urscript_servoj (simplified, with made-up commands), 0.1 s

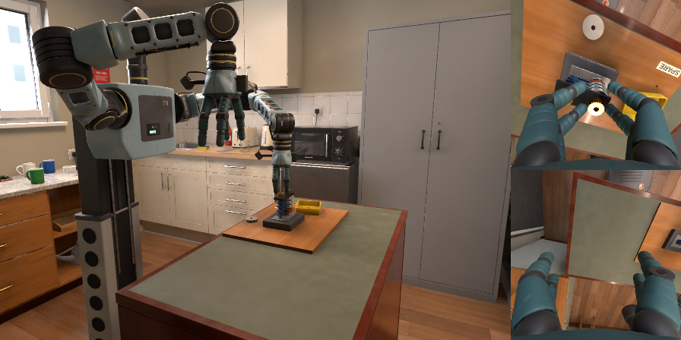R joints 127 59 -111 90 -72 101 119, 482 -339 1200, 0 0 -100, 0 100 0, 112, tips 19 -66 131, 19 66 131, -19 66 131, -19 -66 131. L joints 103 24 -117 84 -75 70 153, 517 100 990, 0 0 -100, -13 99 0, 28, tips 19 24 131, 19 -20 130, -19 -21 131, -19 21 131. Torso joints 776. Base. Camera 737 -995 1253, -27 95 -18, 96 27 -1
right: servoj([2.2220, 1.0361, -1.9440, 1.5737, -1.2498, 1.7649, 2.0786])
right: rq_move(0)
right: set_thumb([0.019, -0.066, 0.131])
right: set_index([0.019, 0.066, 0.131])
right: set_middle([-0.019, 0.066, 0.131])
right: set_ring([-0.019, -0.066, 0.131])
left: servoj([1.7965, 0.4128, -2.0442, 1.4734, -1.3125, 1.2191, 2.6695])
left: rq_move(191)
left: set_thumb([0.019, 0.024, 0.131])
left: set_index([0.019, -0.020, 0.130])
left: set_middle([-0.019, -0.021, 0.131])
left: set_ring([-0.019, 0.021, 0.131])
set_torso([0.776])
set_base([0.000, 0.000, 0.0000])

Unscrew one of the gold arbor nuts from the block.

right: servoj([2.2219, 1.0346, -1.9438, 1.5716, -1.2494, 1.7655, 2.0780])
left: servoj([1.7774, 0.4469, -2.0180, 1.4798, -1.3407, 1.2407, 2.1068])
left: rq_move(177)
left: set_thumb([0.019, 0.025, 0.131])
left: set_index([0.019, -0.025, 0.131])
left: set_middle([-0.019, -0.024, 0.131])
left: set_ring([-0.019, 0.024, 0.131])
set_base([0.000, 0.000, -0.0002])
